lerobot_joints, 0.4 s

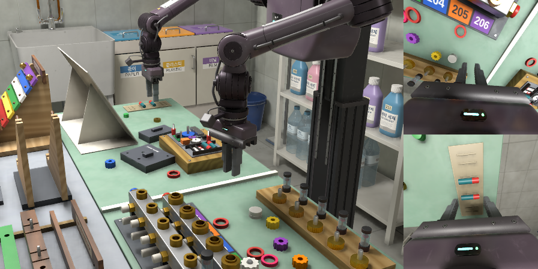R joints 96 79 -123 90 -63 1 -80, 402 -493 41, 0 0 -100, 2 -100 0, 61. L joints 107 57 -126 94 -68 7 -36, 486 349 108, 0 0 -100, 32 -95 0, 18. Torso joints 757. Base. Camera 981 1291 613, -38 -85 -37, -91 40 0
{"right_j1.pos": 96.4, "right_j2.pos": 78.9, "right_j3.pos": -123.2, "right_j4.pos": 89.9, "right_j5.pos": -63.1, "right_j6.pos": 1.2, "right_j7.pos": -80.3, "right_grip.pos": 55, "left_j1.pos": 106.6, "left_j2.pos": 57.4, "left_j3.pos": -125.5, "left_j4.pos": 94.2, "left_j5.pos": -67.8, "left_j6.pos": 7.3, "left_j7.pos": -36.1, "left_grip.pos": 16, "t1.pos": 756.7, "forward.pos": 0.0, "left.pos": 0.0, "turn_left.pos": 0.0}

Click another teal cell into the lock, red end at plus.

{"right_j1.pos": 96.4, "right_j2.pos": 78.9, "right_j3.pos": -123.1, "right_j4.pos": 90.3, "right_j5.pos": -63.2, "right_j6.pos": 1.0, "right_j7.pos": -79.9, "right_grip.pos": 55, "left_j1.pos": 106.6, "left_j2.pos": 57.3, "left_j3.pos": -125.5, "left_j4.pos": 94.2, "left_j5.pos": -67.7, "left_j6.pos": 7.3, "left_j7.pos": -36.1, "left_grip.pos": 16, "t1.pos": 756.7, "forward.pos": 0.0, "left.pos": 0.0, "turn_left.pos": 0.0}
